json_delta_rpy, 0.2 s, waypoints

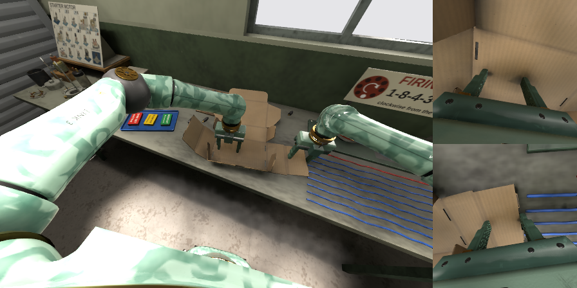R 534 -240 25, 0 7 -100, 0 -100 -7, 61. L 528 46 15, -5 0 -100, 1 -100 0, 70. Base. Camera 152 15 510, 61 13 -78, 22 -98 0

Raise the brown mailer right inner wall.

{"right": {"position": {"x": 1.6, "y": 8.1, "z": 13.5}, "rotation": {"roll": 1.0, "pitch": 0.2, "yaw": 0.0}, "grip": 0.54}, "left": {"position": {"x": -0.3, "y": 0.7, "z": -11.3}, "rotation": {"roll": -0.4, "pitch": 0.6, "yaw": -0.2}}}
